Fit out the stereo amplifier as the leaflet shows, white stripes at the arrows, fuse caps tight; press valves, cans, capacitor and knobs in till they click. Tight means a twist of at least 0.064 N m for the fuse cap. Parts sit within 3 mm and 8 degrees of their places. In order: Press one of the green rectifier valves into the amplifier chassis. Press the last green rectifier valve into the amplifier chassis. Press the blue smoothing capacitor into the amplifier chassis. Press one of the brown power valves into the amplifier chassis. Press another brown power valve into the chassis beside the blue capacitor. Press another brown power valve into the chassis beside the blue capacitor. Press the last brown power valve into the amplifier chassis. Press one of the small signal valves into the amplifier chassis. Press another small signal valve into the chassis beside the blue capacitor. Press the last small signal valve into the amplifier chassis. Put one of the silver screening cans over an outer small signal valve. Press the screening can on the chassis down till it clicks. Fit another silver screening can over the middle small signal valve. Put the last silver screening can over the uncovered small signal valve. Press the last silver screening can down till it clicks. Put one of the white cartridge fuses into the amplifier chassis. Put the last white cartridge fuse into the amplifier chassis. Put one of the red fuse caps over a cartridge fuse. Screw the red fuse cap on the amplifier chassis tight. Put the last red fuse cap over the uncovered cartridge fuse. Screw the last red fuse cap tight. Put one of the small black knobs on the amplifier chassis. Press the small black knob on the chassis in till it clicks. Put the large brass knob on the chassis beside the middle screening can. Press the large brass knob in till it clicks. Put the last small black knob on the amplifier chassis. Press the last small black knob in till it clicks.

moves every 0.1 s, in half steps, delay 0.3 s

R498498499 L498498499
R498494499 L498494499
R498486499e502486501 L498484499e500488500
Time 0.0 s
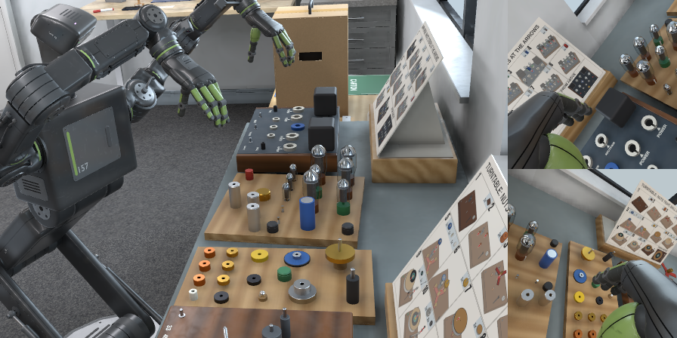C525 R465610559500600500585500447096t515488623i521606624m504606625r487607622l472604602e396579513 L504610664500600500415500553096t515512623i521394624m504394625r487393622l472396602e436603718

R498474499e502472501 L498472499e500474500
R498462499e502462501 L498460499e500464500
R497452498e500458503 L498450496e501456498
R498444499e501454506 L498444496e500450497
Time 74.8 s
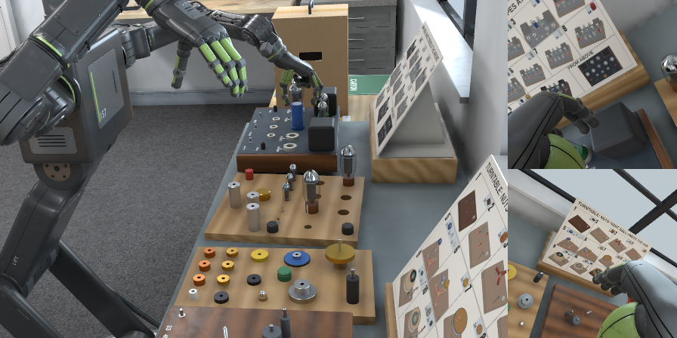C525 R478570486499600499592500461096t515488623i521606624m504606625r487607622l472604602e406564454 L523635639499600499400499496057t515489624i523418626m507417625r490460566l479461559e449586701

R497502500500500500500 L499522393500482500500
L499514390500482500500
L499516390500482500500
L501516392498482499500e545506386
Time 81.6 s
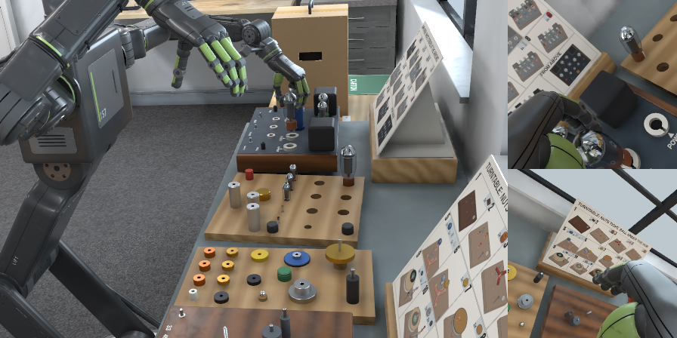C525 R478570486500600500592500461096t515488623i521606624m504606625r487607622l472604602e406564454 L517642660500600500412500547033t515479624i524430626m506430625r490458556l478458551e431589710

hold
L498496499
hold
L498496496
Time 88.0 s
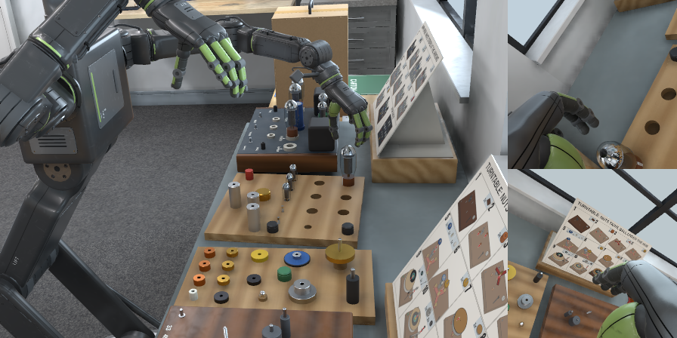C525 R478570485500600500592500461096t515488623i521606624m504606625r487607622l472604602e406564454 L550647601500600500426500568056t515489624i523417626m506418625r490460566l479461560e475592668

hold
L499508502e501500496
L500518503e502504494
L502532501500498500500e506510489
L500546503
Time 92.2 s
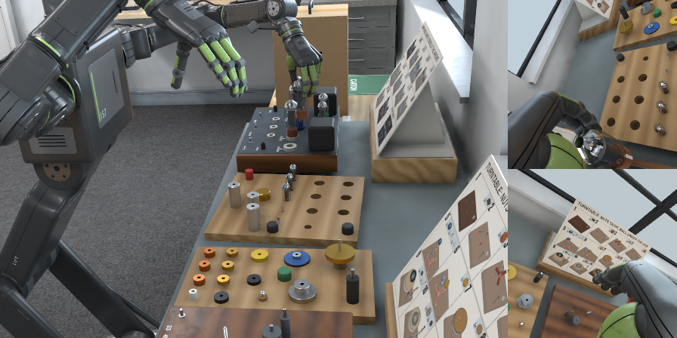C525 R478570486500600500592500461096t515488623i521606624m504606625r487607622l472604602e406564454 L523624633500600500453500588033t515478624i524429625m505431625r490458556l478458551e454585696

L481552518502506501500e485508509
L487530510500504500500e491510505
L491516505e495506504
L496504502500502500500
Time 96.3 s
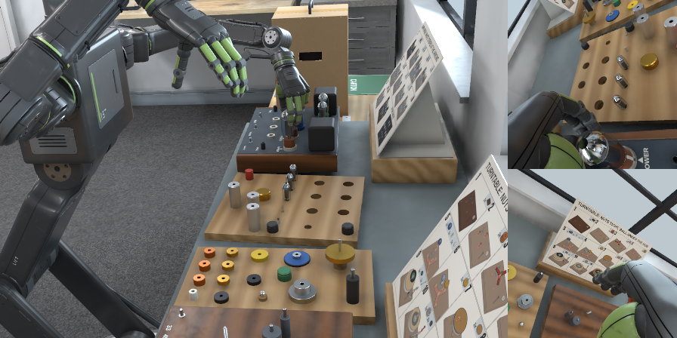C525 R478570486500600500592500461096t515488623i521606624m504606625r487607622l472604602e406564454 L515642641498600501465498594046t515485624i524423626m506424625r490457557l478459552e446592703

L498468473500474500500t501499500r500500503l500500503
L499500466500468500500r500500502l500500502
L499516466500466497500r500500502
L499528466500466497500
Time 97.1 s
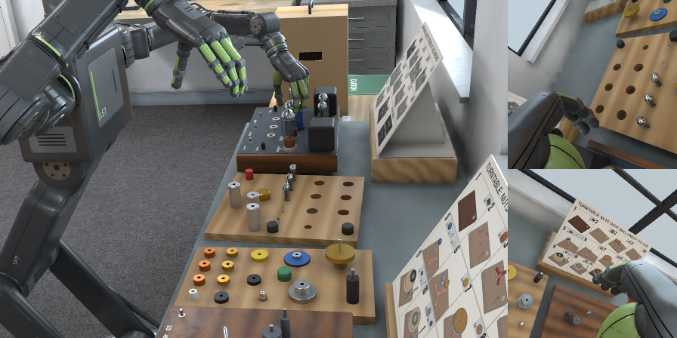C525 R478570486500600500592500461096t515488623i521606624m504606625r487607622l472604602e406564454 L515634631499600501436499577054t515488624i524418626m507418625r490459565l478461558e447588702

L499546469498468499500
L500544467498466499500
L497544468500466500500
L499546469500468500500
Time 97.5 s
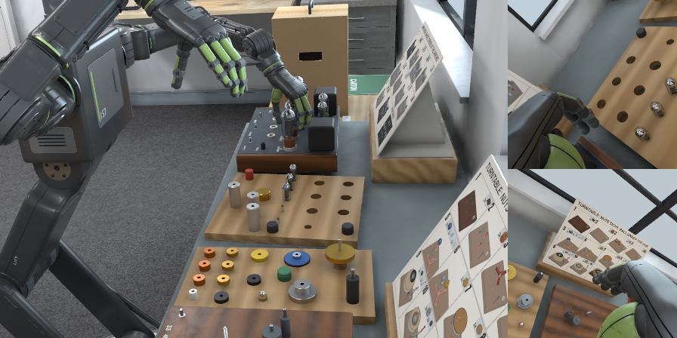C525 R478571486500600500592500461096t515488623i521606624m504606625r487607622l472604602e406564454 L516645623499600500417499556054t515488624i524418626m507418625r490460566l479461559e452590699

L499544469498468499500
L499540472498470499500
L498532476498476499500
L499522484498482499500
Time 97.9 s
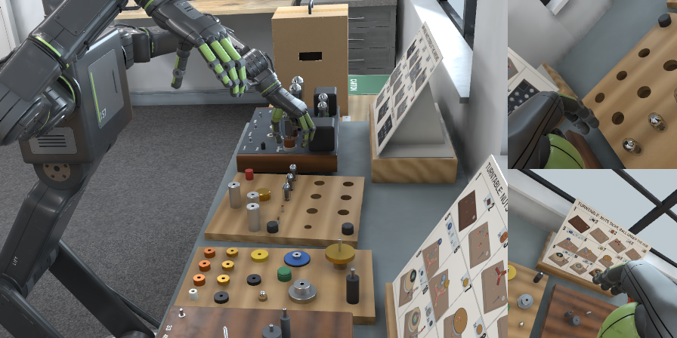C525 R478570486500600500592500461096t515488623i521606624m504606625r487607622l472604602e406564454 L516654617499600500407499537054t515488624i524418626m507418625r490460566l479461559e457593694

L497514490500488500500
L498506496
hold
hold
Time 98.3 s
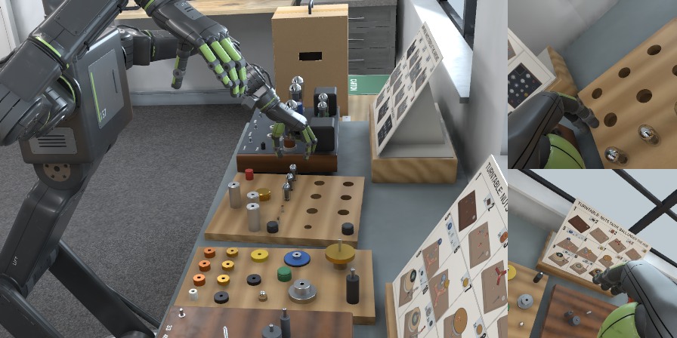C525 R478570486500600500592500461096t515488623i521606624m504606625r487607622l472604602e406564454 L516661612500600500402500521054t515488624i524418626m507418625r490460566l479461559e462599688

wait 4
L500498503
hold
hold
hold
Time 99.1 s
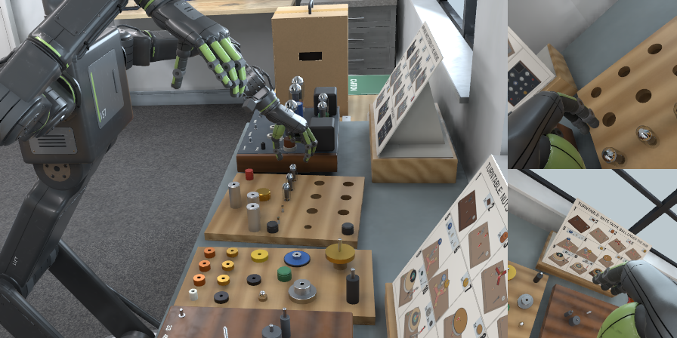C525 R478570486500600500592500461096t515488623i521606624m504606625r487607622l472604602e406564454 L516662612500600500402500520054t515488624i524418626m507418625r490460566l479461559e463599687

L496502502500496500500t500495500i500511500m500511500
L496506502500490500500
L497514500500482500500t500495500i500505499m500505500
L497522500500478497500t500496500i500502499m500502500
L496532499498480499500i500501500
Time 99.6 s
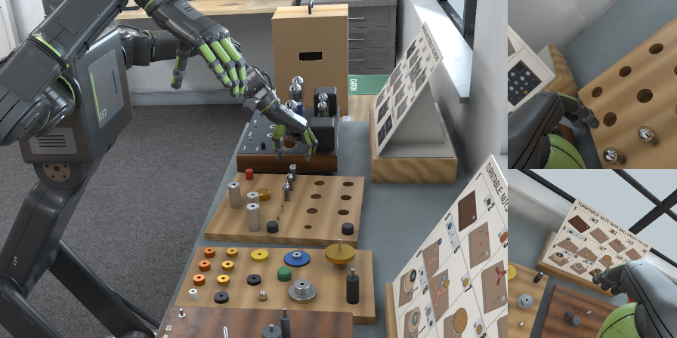C525 R478570486500600500592500461096t515488623i521606624m504606625r487607622l472604602e406564454 L516662612500600500402500519051t515487624i524421626m507421625r490460566l479461559e463599687

L497534500500482500500t500497500e511512483
L497526500500488500500i500500501m500502500e509508485
L499516502t501486498i499506499m499507498r500499498l500500499e502508494
L499508502500498500500t500495499i500503499m500503499r500499500l500501500
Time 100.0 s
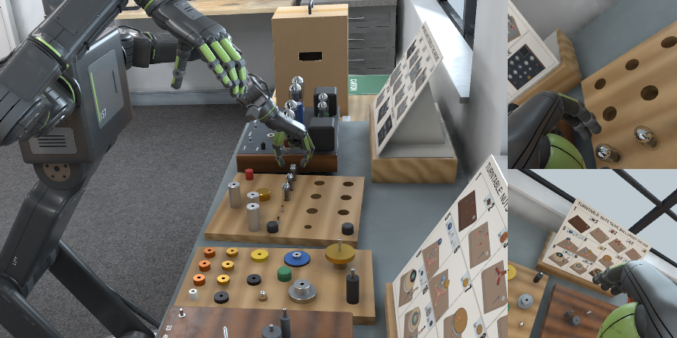C525 R478570486500600500592500461096t515488623i521606624m504606625r487607622l472604602e406564454 L515667612500600500400500505038t515481624i524428625m507428625r490460566l479461559e464603685

Lt499501501i500499500m500498501r500500501l500500501
Ll500500501
Lm500497501
Lt500495500i500505500m500505500
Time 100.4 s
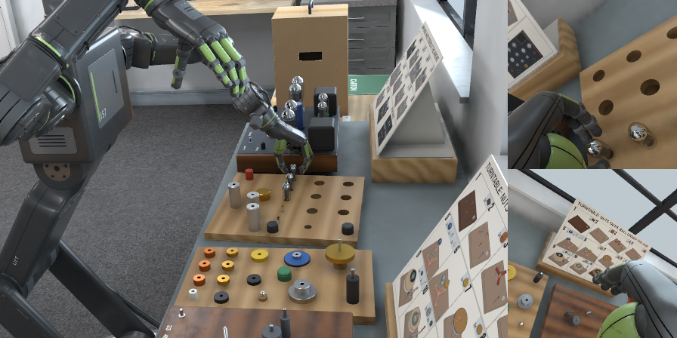C525 R478570486500600500592500461096t515488623i521606624m504606625r487607622l472604602e406564454 L515671612500600500400500499024t516472623i523432625m506433624r490459565l479461559e465605683

Lt500493500
Li500505500m500505500
Lt500495500i500505500m500505500
Lt500495500i500505500m500505500
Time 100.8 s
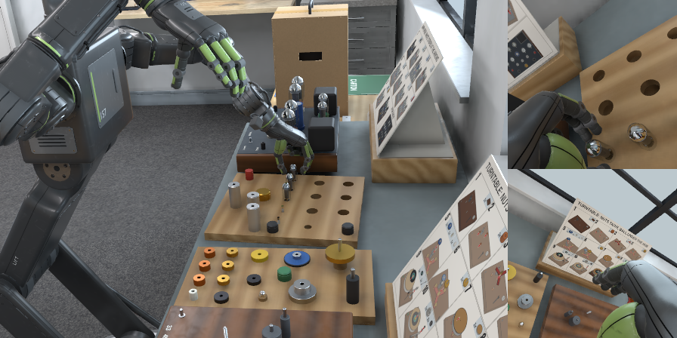C525 R478570486500600500592500461096t515488623i521606624m504606625r487607622l472604602e406564454 L515671612500600500400500499032t515477625i523430625m506430625r490460566l478461560e465605683

Lt500495500i500505500m500505500
Lt500499500m500506500
Lt500498499i500501499m500501499
Lt501488496i499505498m500504497r500500498l501500499
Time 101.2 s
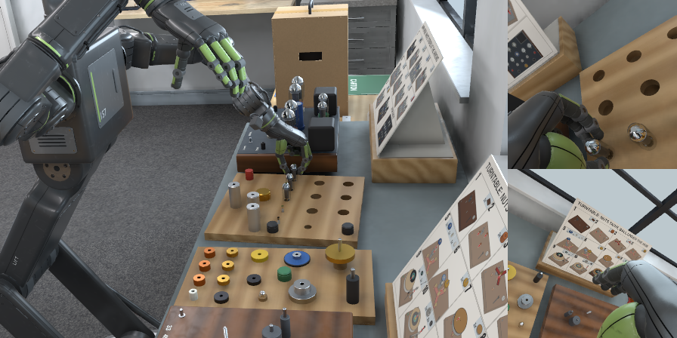C525 R478570486500600500592500461096t515488623i521606624m504606625r487607622l472604602e406564454 L515671612500600500400500499016t515469625i524437626m506438626r490460566l478461560e465605683

Lt502478493i499508497m499507496r500500497l501500497
Li499509497
L497488500t502481494m499508497r500500497l501500497
L498476503i498510497r500500497
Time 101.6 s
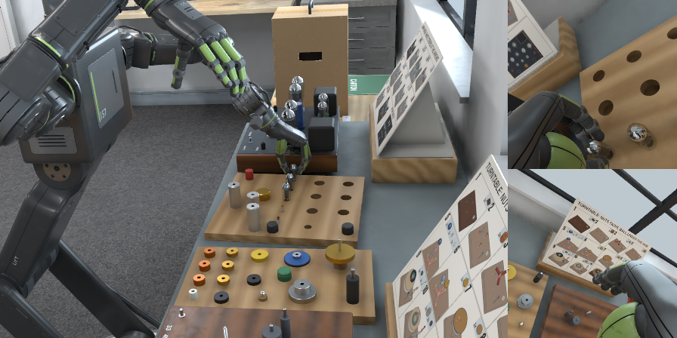C525 R478570486500600500592500461096t515488623i521606624m504606625r487607622l472604602e406564454 L515671612500600500400500499015t515469625i524439625m506440625r490460566l479461559e465605683

L498456506m500509496r500500497l500500498
L499438512500496500500t502481493r500500497l500500498
L496420528500490500500i498511496m500509496l500500498
L494406544500486500500t502480492r500499497l500499498
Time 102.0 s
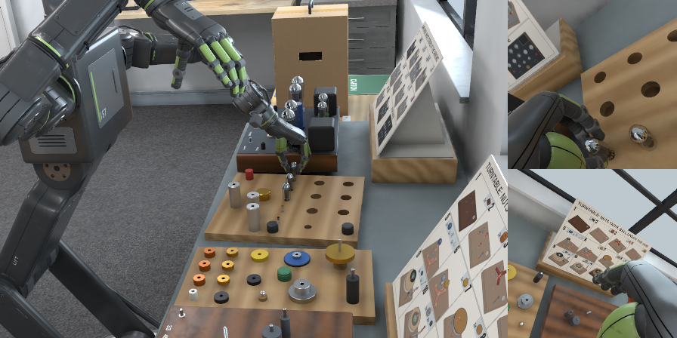C525 R478570486500600500592500461096t515488623i521606624m504606625r487607622l472604602e406564454 L515668612500600500400500499012t515466624i524438625m506440625r490460562l479461556e465603684

L492402552502484501500t502479492i498512496m500510496l500499498e481452528
L493400555502482501500t503476491i498513496m500511495r500499498e478450531
L494404554500482500500r500499498l500499499e478456526
L493406555500480500500t503476490m499512495l500499499
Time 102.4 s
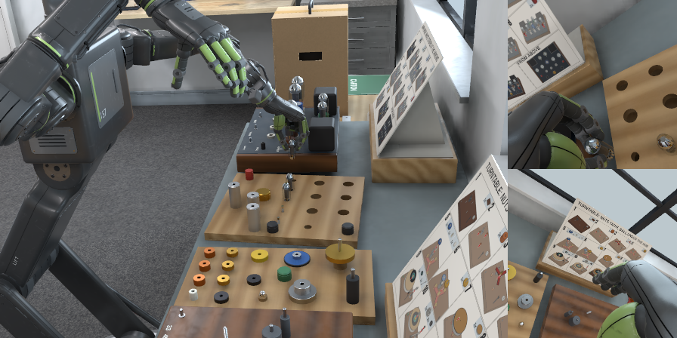C525 R478570486500600500592500461096t515488623i521606624m504606625r487607622l472604602e406564454 L515650619500600500400500491012t515466624i524439625m506440625r490460558l479460553e461594689

L493410561503478500500i497513495r499499499
L492428572502476501500
L493462588500470500500
L490496604500464500500m500511495r500498499
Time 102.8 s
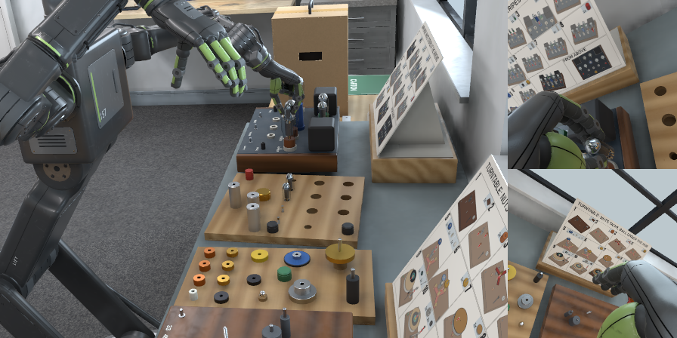C525 R478570486500600500592500461096t515488623i521606624m504606625r487607622l472604602e406564454 L514632629500600499402500479012t515466624i524439626m506440625r490459557l478459552e457587694

L488516607500464500500
L488524607500464500500
L490536601500464500500
L491550594502466501500
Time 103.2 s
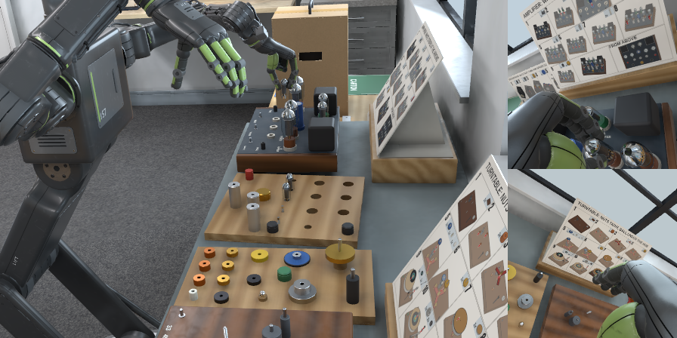C525 R478570486500600500592500461096t515488623i521606624m504606625r487607622l472604602e406564454 L512624650500600500411500455012t515466624i523439625m506440625r490457556l478459551e445586703

L493556591502468501500
L491558589500468500500
L490560591500468500500
L491558587501470498500
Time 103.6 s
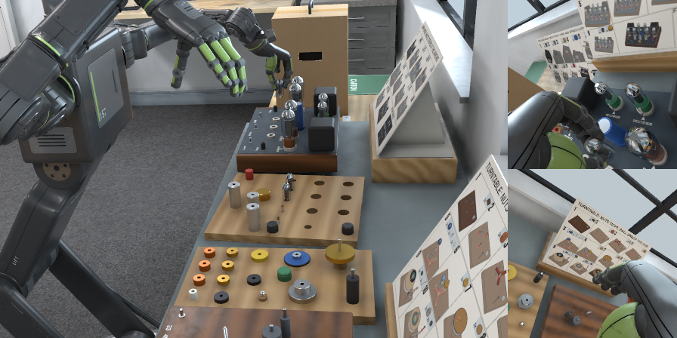C525 R478570486500600500592500461096t515488623i521606624m504606625r487607622l472604602e406564454 L510631669500600500424500435012t515466624i523439625m506440625r490457556l478459551e437588708

L492550572501474498500
L493544555500480500500
L496532535500488500500
L497522518501494498500
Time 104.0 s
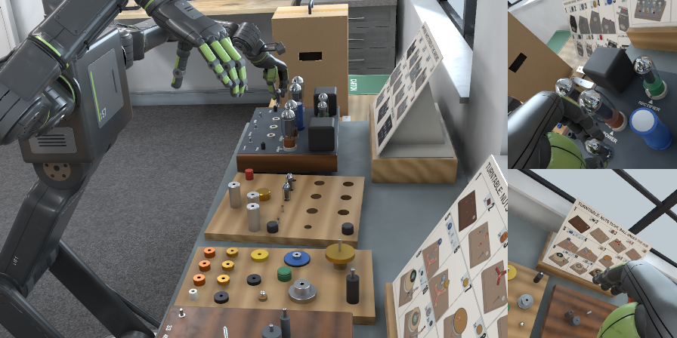C525 R478570486500600500592500461096t515488623i521606624m504606625r487607622l472604602e406564454 L508645689500600500441500419012t515466624i523439625m506440625r490457556l478459551e429590711

L498508506501496498500
L497500500
hold
hold
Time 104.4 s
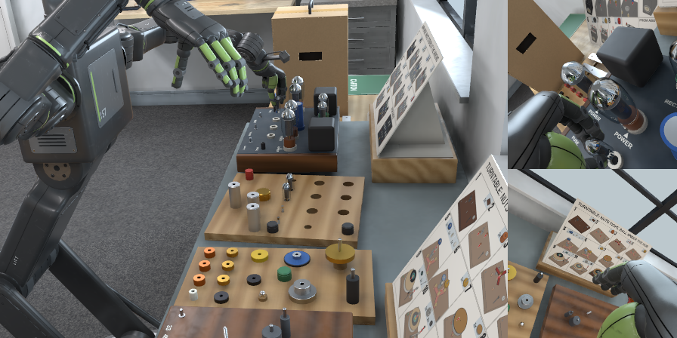C525 R478570486500600500592500461096t515488623i521606624m504606625r487607622l472604602e406564454 L507653698500600500450500413012t515466624i523439625m506440625r490457556l478459551e427591712

hold
hold
hold
L498498496
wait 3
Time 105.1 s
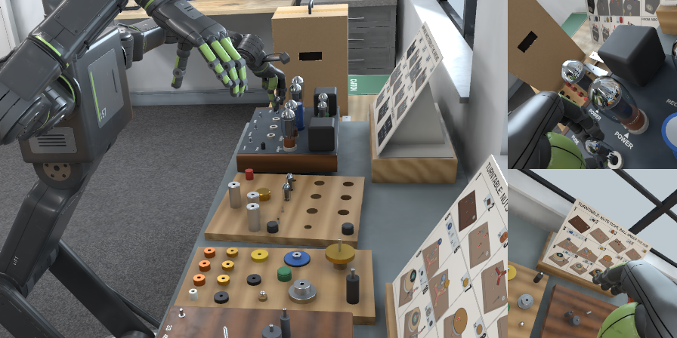C525 R478570486500600499592500461096t515488623i521606624m504606625r487607622l472604602e406564454 L507653698500600500451500413012t515466624i523439625m506440625r490457556l478459551e427591712

L496500499500500497500t504471488i498516494m499514494
L491504498501500496500t504470487i498517493m499514493
L488508499502500494500
L490508500503500492500
L492508501
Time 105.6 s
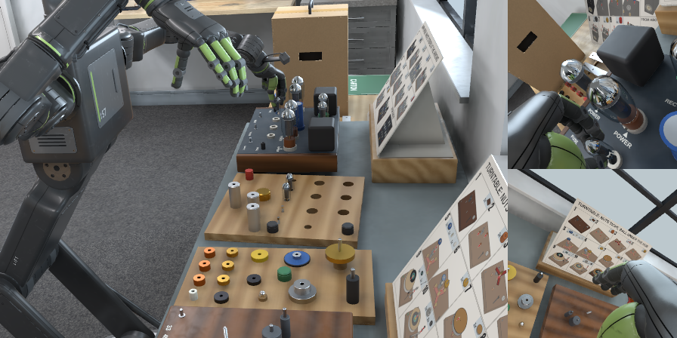C525 R478570486500600500592500461096t515488623i521606624m504606625r487607622l472604602e406564454 L507653698501600500450501413012t515466624i524439625m506440625r490457556l478459551e427591712

L494508501
L498508499
L498508499t504477491i496513495m500510495l500499499
L498508499t504479492i496512495
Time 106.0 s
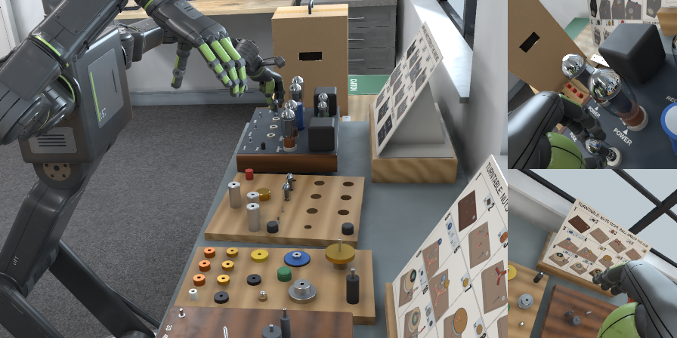C525 R478570486500600500592500461096t515488623i521606624m504606625r487607622l472604602e406564454 L505656698505600502450504413010t514466624i526440625m506441625r490457556l478459551e425592712

L497508500
L496512499t505476491i496514495
L496516499500500500500t505473489i496516494m500512494l501500501
L496520499t506471487i496518493m499514493
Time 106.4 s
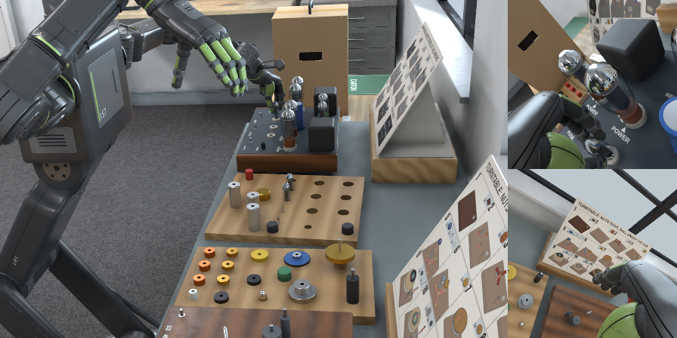C525 R478570486500600500592500461096t515488623i521606624m504606625r487607622l472604602e406564454 L505657698505600502451505413011t514466624i525439625m506441625r490456555l478458550e426592712

L496524499
L496528499
L496530499t505471486i497516494
L496530499
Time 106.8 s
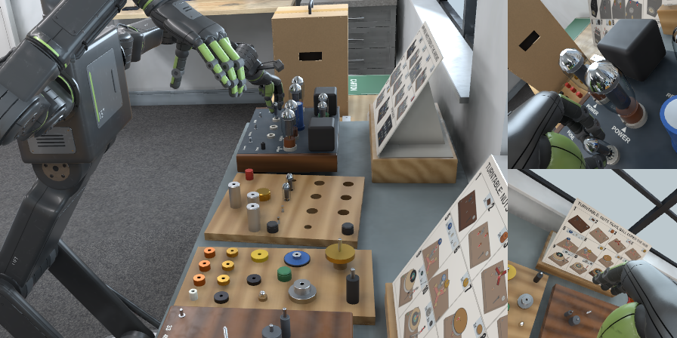C525 R478570486500600500592500461096t515488623i521606624m504606625r487607622l472604602e406564454 L505658698506600503451506413010t514465624i525439625m506441625r490456556l478458551e425592712

L497528500
L500518500
L501510498
L501510498
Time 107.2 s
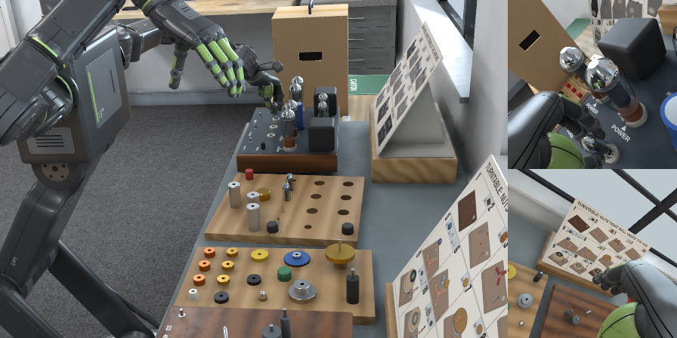C525 R477570485500600500592500461096t515488623i521606624m504606625r487607622l472604602e406564454 L504658698507600503451506413009t514463622i526438625m504440625r490456556l478458551e425592712

L501510498
hold
hold
L500516500t506470486i495518493m501516492
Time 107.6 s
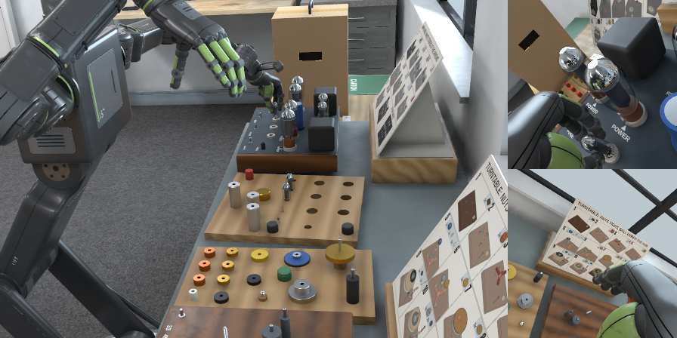C525 R478570486500600500592500461096t515488623i521606624m504606625r487607622l472604602e406564454 L505658698506600503451505413009t513463622i526438625m504440625r490456556l478458551e425592712

L497520500t506468484i495519493m501517492
L497524500i495520492m501517491
L498528499t506467483
L500532497
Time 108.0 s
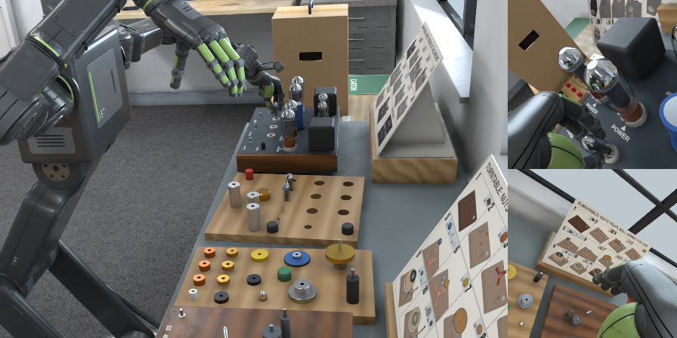C525 R478570486500600500592500461096t515488623i521606624m504606625r487607622l472604602e406564454 L505658698506600503451506413009t513463622i526438625m505440625r490456556l478458551e425592712

L502536497
L502536497
L502532497
L504520495
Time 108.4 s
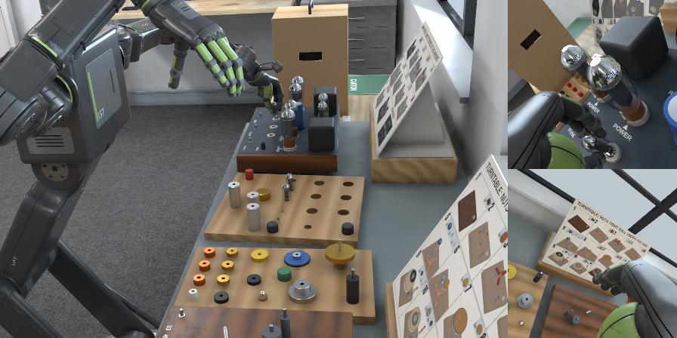C525 R477570485500600500592500461096t515488623i521606624m504606625r487607622l472604602e406564454 L504659698507600503452507413009t515462622i527438625m508439625r490456556l478458551e425592712

L505510496
L505508496
hold
hold
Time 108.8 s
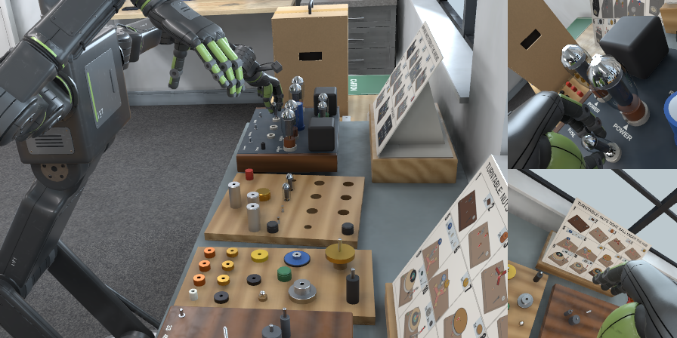C525 R477570485500600500592500461096t515488623i521606624m504606625r487607622l472604602e406564454 L504658698507600503451506413009t515463622i527438625m508439625r490456556l478458551e425592712

L500502497
L498494499
L500492497505500504500
L500492497512500504500t504473488i494516494m497515492
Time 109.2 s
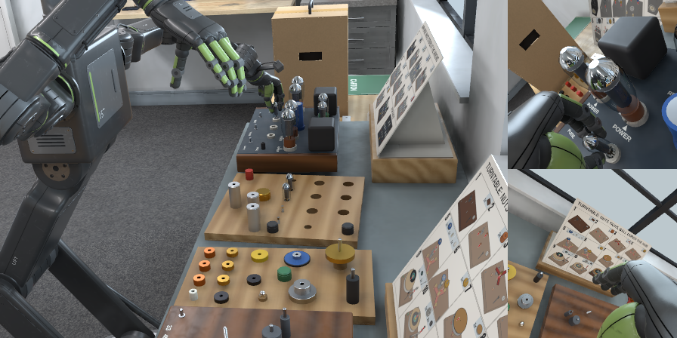C525 R477570486500600500592500461096t515488623i521606624m504606625r487607622l472604602e406564454 L504658698506600503451505413009t514463622i527438625m508439625r490456556l478458551e425592712

L499492494514500505500t504477491i494514495m497514494
L496494495514500505500
Li496515495m499513494
hold
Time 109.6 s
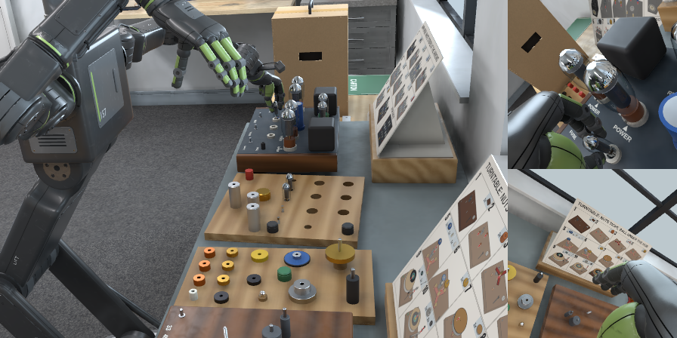C525 R478570486500600499592500461096t515488623i521606624m504606625r487607622l472604602e406564454 L505657698503600508450508414010t514463623i526437625m507439625r490456556l478458551e428593712

hold
Lt502476490m500511495
hold
L497498500
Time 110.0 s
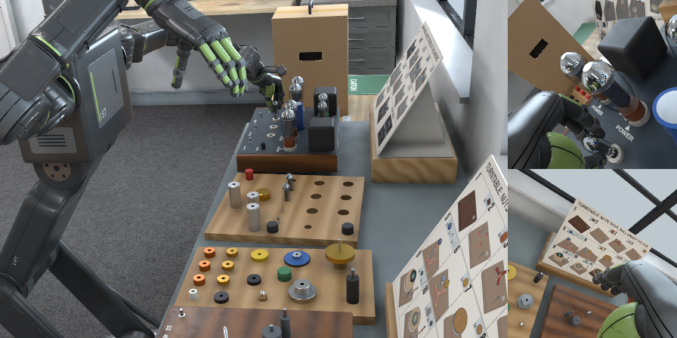C525 R478570486500600500592500461096t515488623i521606624m504606625r487607622l472604602e406564454 L504657697501599513450511414010t515463623i526437626m505440625r490456556l478458551e429593711

hold
hold
hold
L499500502496500502500t502477490
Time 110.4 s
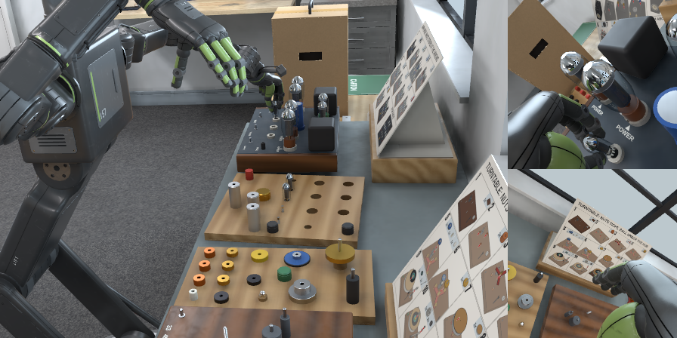C525 R478570486500600500592500461096t515488623i521606624m504606625r487607622l472604602e406564454 L504657698501599513450511414010t515463623i526437626m505440625r490456556l478458551e429593711

L500500503492500504500t501478491i496515495m500510495
L500502503493500502500t501479491i496514495
L499502502
L498504499t501480492
L498506499i497514496
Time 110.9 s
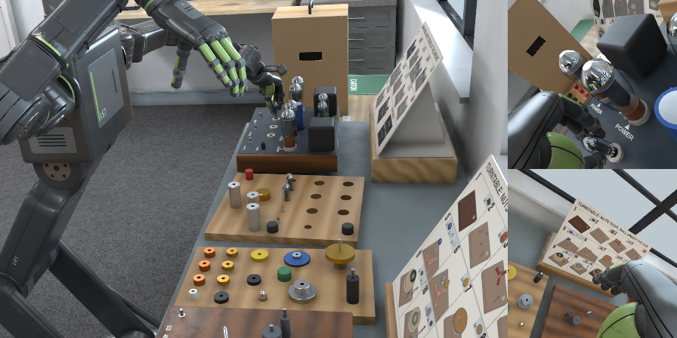C525 R478570486500600500592500461096t515488623i521606624m504606625r487607622l472604602e406564454 L504657698499600509450508414010t514463623i526437626m505440625r490456556l478458551e428593711

Lt502479491i497514495
Lt502476489i496516495m500512495
L497506500t502473488i496517494m500513494
Lt503472487i496518494m500514494
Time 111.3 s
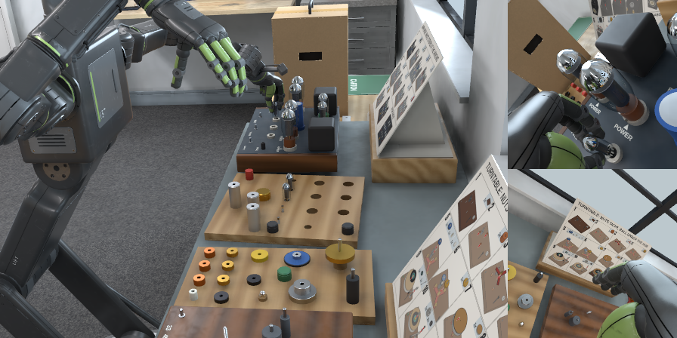C525 R478570486500600500592500461096t515488623i521606624m504606625r487607622l472604602e406564454 L505658698499600509450507414010t514463623i525437626m505440625r490456556l478458551e428593711

Lt503472487
L496502499
L496498499
L498496499
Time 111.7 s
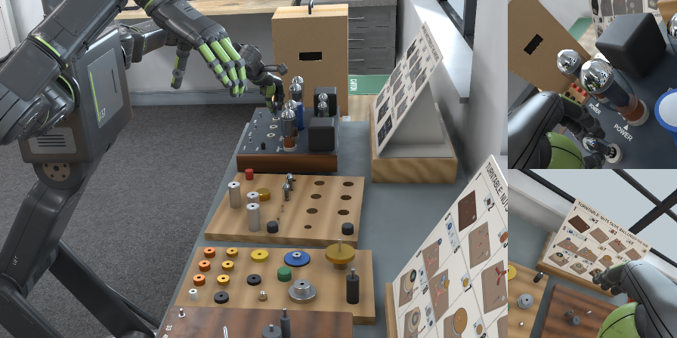C525 R478570486500600500592500461096t515488623i521606624m504606625r487607622l472604602e406564454 L505658698500600509450507414009t513463623i525437626m505440625r490456556l478458551e428593711

L501496496
L501498496t503479491i496513495m501511495
L498500499t503481492i496512495m501510495
L497502500t504481492
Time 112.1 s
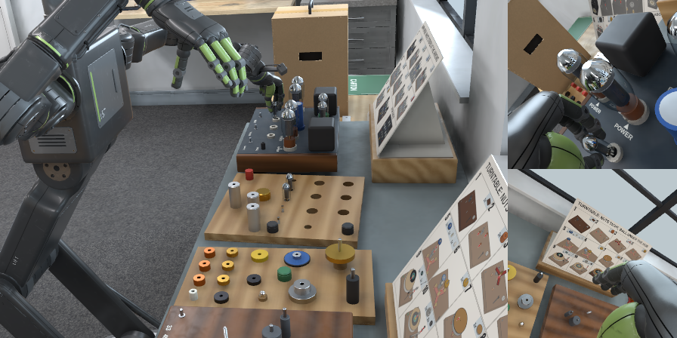C525 R478570486500600500592500461096t515488623i521606624m504606625r487607622l472604602e406564454 L505658698499600508450507414009t511463623i526438626m505439625r490456556l478458551e429593711

L497506500i497512496
Lt504479492i497513496
Lt504476490i497514495m500512495
Lt505473488i496516494m500514494
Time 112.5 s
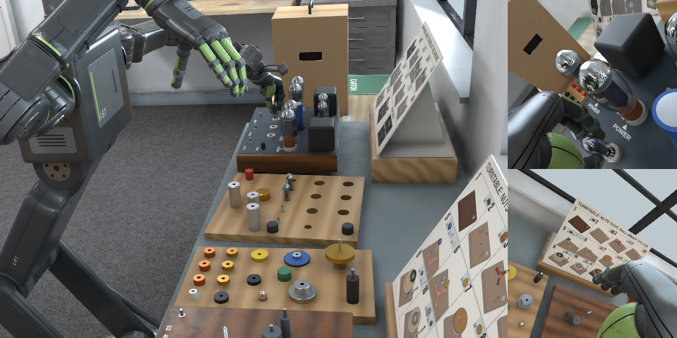C525 R478570486500600500592500461096t515488623i521606624m504606625r487607622l472604602e406564454 L505658697499600508450507414010t511463623i525438626m505439625r490456556l478458551e429593711

Lt505472487i496517493m500515493
hold
L497502500
L498500499
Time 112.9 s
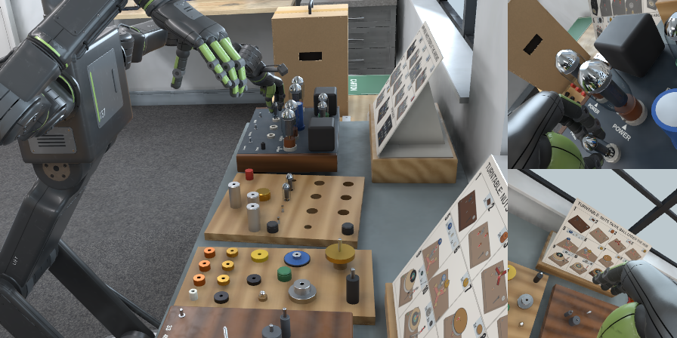C525 R478570486500600500592500461096t515488623i521606624m504606625r487607622l472604602e406564454 L505658697499600509450507414009t511463623i525438626m505439625r490456556l478458551e429593711

hold
L500500500
L500500500
hold
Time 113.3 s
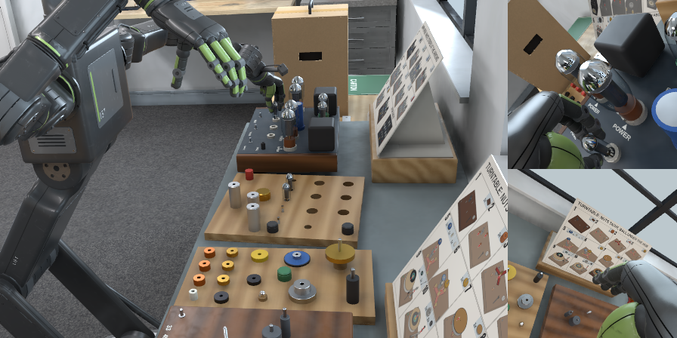C525 R478570486500600500592500461096t515488623i521606624m504606625r487607622l472604602e406564454 L505658697499600508450507414009t511463623i525438625m505439625r490456556l478458551e429593711

L498502499t507472487
L498504499
hold
hold
